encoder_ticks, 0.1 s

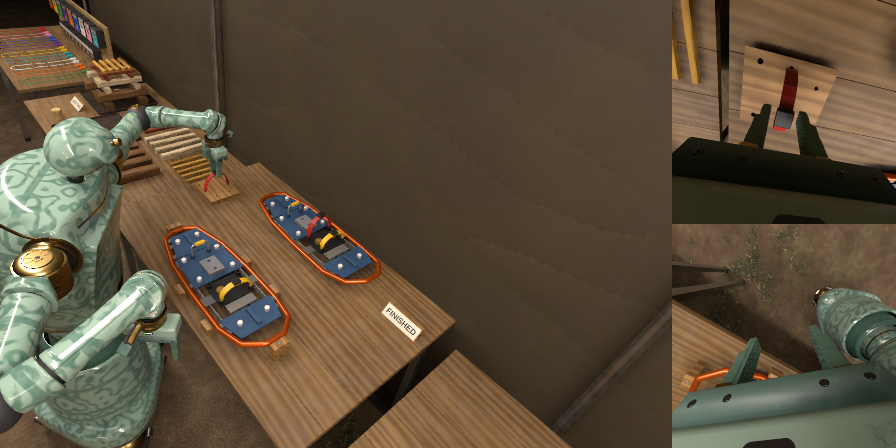R joints 102 89 -69 134 -124 130 97, 358 -372 952, 0 -1 -100, -99 13 0, 66. L joints 91 87 -68 112 135 -122 -80, 424 461 916, 0 1 -100, 55 -84 -1, 35. Torso joints 203. Base. Camera 572 -970 1829, 19 76 -62, 98 -14 12
3204,3060,1266,3571,634,3522,3153,66,3086,3042,1276,3322,3581,656,1139,35,203,0,0,2048

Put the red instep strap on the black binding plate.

3204,3060,1266,3571,634,3522,3153,66,3087,3043,1276,3321,3582,655,1139,0,203,0,0,2048
